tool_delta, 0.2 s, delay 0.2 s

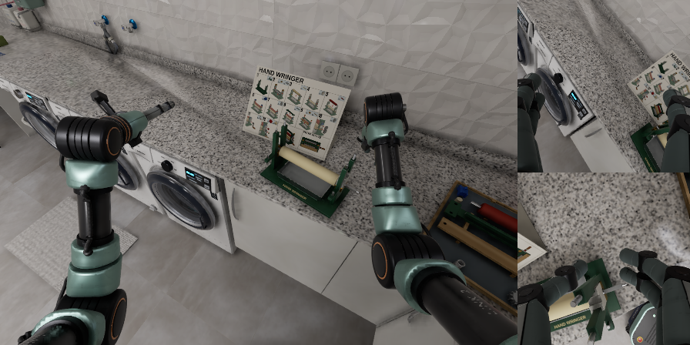R 354 524 528, 33 89 30, 53 8 -84, 34, tips 0 -26 145, 12 25 146, -12 25 146. L -287 372 500, -7 49 87, 87 -40 29, 126, tips 0 75 145, 12 -74 147, -12 -74 147. Base. Head 0 49. Camera 757, 0 75 66, 100 0 0

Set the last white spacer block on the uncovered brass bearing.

R497578587481493530501t500500500i500500500m500500500 L500500500500500500500 B500500500 E499500
